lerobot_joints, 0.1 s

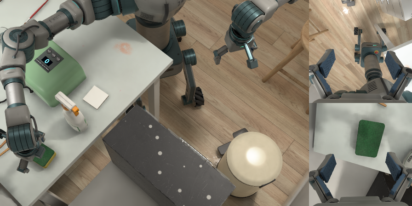R joints 150 55 -126 63 -79 101 -53, 585 -552 839, -10 -14 -99, -81 59 -1, 96. L joints 156 36 -97 100 -53 101 -114, 477 140 960, 0 0 -100, 0 -100 0, 96. Torso joints 84. Base. Camera 992 -250 2012, -38 9 -92, 26 97 -1
{"right_j1.pos": 150.4, "right_j2.pos": 55.5, "right_j3.pos": -126.0, "right_j4.pos": 62.9, "right_j5.pos": -78.6, "right_j6.pos": 100.8, "right_j7.pos": -53.3, "right_grip.pos": 100, "left_j1.pos": 155.8, "left_j2.pos": 36.3, "left_j3.pos": -97.3, "left_j4.pos": 100.3, "left_j5.pos": -53.3, "left_j6.pos": 101.4, "left_j7.pos": -114.4, "left_grip.pos": 100, "t1.pos": 84.0, "forward.pos": 0.0, "left.pos": 0.0, "turn_left.pos": 0.0}

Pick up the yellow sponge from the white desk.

{"right_j1.pos": 149.8, "right_j2.pos": 56.6, "right_j3.pos": -126.5, "right_j4.pos": 64.0, "right_j5.pos": -78.6, "right_j6.pos": 100.9, "right_j7.pos": -46.4, "right_grip.pos": 100, "left_j1.pos": 155.8, "left_j2.pos": 36.3, "left_j3.pos": -97.3, "left_j4.pos": 100.3, "left_j5.pos": -53.3, "left_j6.pos": 101.4, "left_j7.pos": -114.4, "left_grip.pos": 100, "t1.pos": 84.0, "forward.pos": 0.0, "left.pos": -0.1, "turn_left.pos": 0.0}
